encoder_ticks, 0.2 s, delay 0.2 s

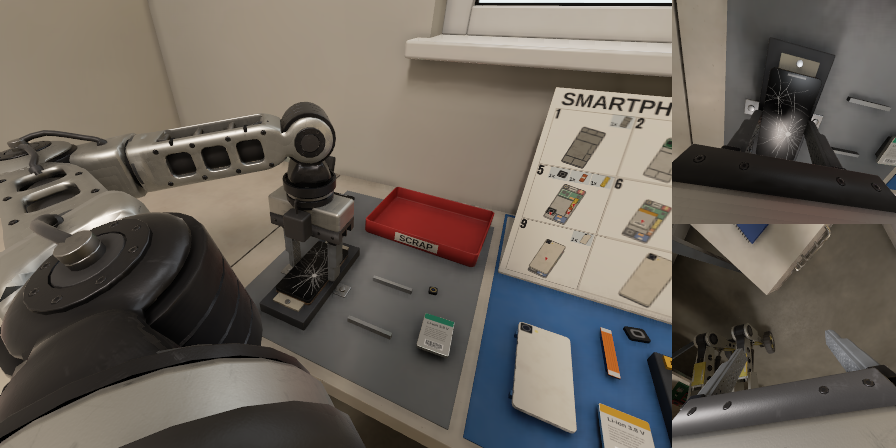R joints -46 86 74 122 103 -115 31, 283 -402 146, 0 0 -100, 0 -100 0, 110. L joints 104 114 -98 131 89 -97 52, 231 433 36, 0 0 -100, 56 -83 0, 59. Torso joints 245. Base. Head 62 34. Camera 81 78 374, 39 73 -56, 88 -47 0
1526,3022,2887,3440,3219,740,2404,110,3234,3340,928,3543,3058,943,2645,59,245,0,0,2048,2754,2439

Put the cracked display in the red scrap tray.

1526,3022,2887,3440,3219,740,2404,110,3237,3334,945,3542,3071,927,2649,49,245,0,0,2048,2753,2439
